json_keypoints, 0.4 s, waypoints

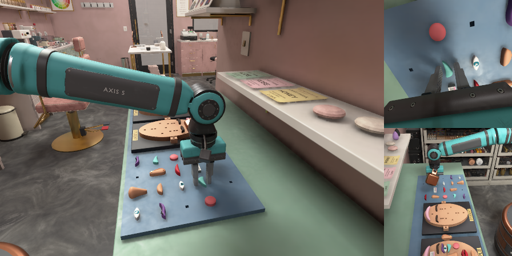R 866 97 27, 0 0 -100, -99 -16 0, 26. Camera 802 -376 418, 7 90 -43, 100 -8 -1
{"arm": {"points": [866.2, 97.3, 147.4, 888.6, 100.6, 27.3, 842.8, 93.4, 27.5]}}

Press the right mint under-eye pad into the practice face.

{"arm": {"points": [864.8, 97.2, 146.4, 875.3, 98.3, 26.4, 855.2, 95.1, 26.3]}}
